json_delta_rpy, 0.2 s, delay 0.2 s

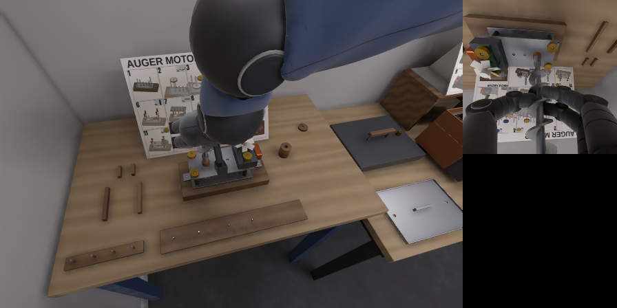R 866 -61 206, 62 -3 -78, 16 98 9, 4, tips 0 -16 158, 15 10 159, -15 10 159. Base. Camera 530 34 588, 53 -28 -80, -42 -91 4

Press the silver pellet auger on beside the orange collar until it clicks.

{"arm": {"position": {"x": 0.0, "y": 0.1, "z": 3.3}, "grip": 0.00}}
